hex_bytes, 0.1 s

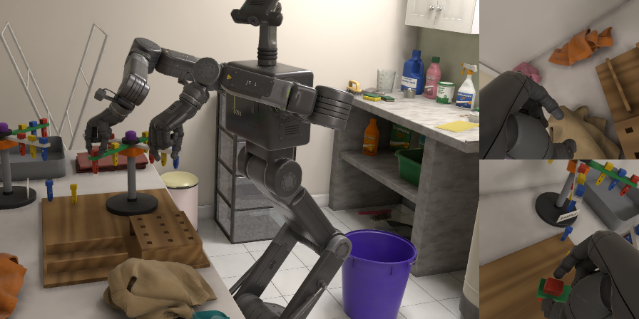R -403 496 1579, -13 97 -20, -80 2 60, 15, tips 16 26 124, 16 68 126, 7 43 68, -10 41 59, -22 40 53. L -165 417 1318, -1 100 0, 86 0 51, 15, tips 15 -26 124, 15 -68 125, 6 -43 74, -10 -40 66, -22 -39 59. Base. Camera 1542, 1 30 95, 100 -4 0

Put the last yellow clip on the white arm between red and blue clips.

800800800800800800D678008008008008008008008027E48007F783E802804820800800800800800800D8D800800800800800800800800800800800800800800800800800800
